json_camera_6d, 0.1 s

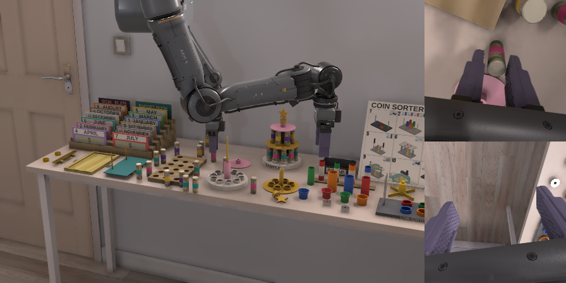R 318 15 1607, 1 95 32, 9 -32 94, 94. L 6 28 2273, 1 95 32, 17 -32 93, 28. Base. Camera 824, -1 -95 -32
{"right": {"position": [0.318, 0.015, 1.607], "rotation": [-0.996, -0.024, 0.089, 0.092, -0.323, 0.942], "gripper": 0.094}, "left": {"position": [0.006, 0.028, 2.273], "rotation": [-0.986, -0.049, 0.161, 0.168, -0.318, 0.933], "gripper": 0.028}, "base": [0.000, 0.000, 0.000]}

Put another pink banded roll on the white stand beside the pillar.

{"right": {"position": [0.318, 0.015, 1.608], "rotation": [-0.996, -0.024, 0.089, 0.092, -0.323, 0.942], "gripper": 0.094}, "left": {"position": [0.006, 0.032, 2.275], "rotation": [-0.986, -0.050, 0.160, 0.168, -0.326, 0.930], "gripper": 0.017}, "base": [0.000, 0.000, 0.000]}
